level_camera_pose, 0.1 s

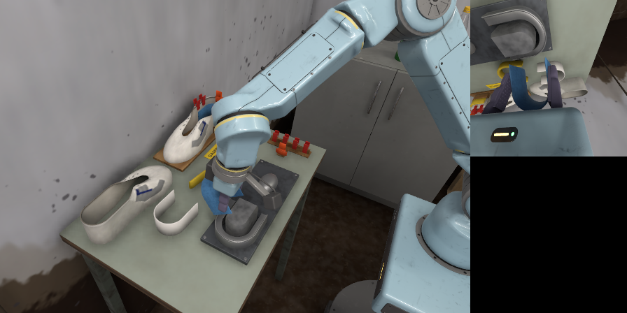R 3 490 405, -11 99 -2, -43 -6 -90, 57. Camera 638, 3 67 74, 100 -5 0
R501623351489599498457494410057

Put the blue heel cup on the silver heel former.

R504623353500599513487513402055
